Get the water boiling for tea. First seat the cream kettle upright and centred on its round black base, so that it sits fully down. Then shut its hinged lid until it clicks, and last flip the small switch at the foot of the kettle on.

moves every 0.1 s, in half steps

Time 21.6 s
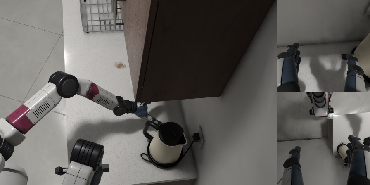C558 R484763326500600500486500599126t500425645i523574647m500574647r477574647e458725254 L559866452589541517511518402126t500576645i523426647m500426647r477426647e449787433

L535530506
L535534506
L521532504
L506526501
L500520500
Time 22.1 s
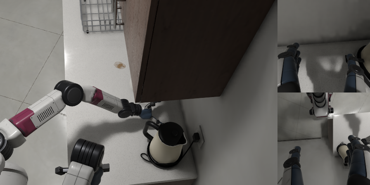C558 R485763326500600500486500599126t500425645i523574647m500574647r477574647e458725254 L565873453590541517511518402126t500576645i523426647m500426647r477426647e453798430

L500514500
L500510500
hold
L500492500
L497482500
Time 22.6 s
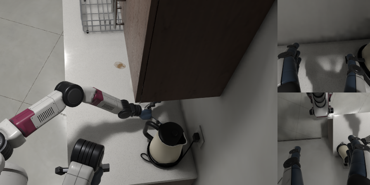C558 R485763326500600500486500599126t500425645i523574647m500574647r477574647e458725254 L565874453590541517511518402126t500576645i523426647m500426647r477426647e453799429

L488468497
L475456497
L464442500
L458430504
L461416512
